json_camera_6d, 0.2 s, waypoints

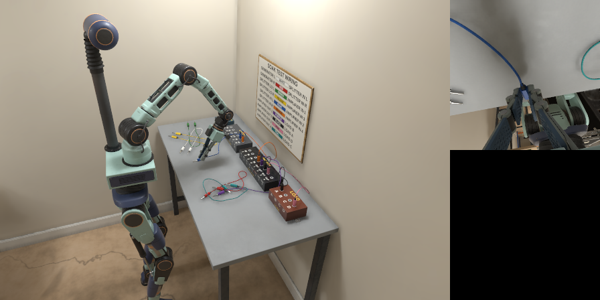R -129 36 1842, -47 84 26, 45 48 -75, 14. Base. Camera 1098, 0 -84 -54
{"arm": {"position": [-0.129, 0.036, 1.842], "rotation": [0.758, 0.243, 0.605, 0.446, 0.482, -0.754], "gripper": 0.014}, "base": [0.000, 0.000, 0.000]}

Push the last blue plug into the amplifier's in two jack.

{"arm": {"position": [-0.111, -0.015, 1.813], "rotation": [0.805, 0.160, 0.571, 0.443, 0.478, -0.759], "gripper": 0.000}, "base": [0.000, 0.000, 0.000]}
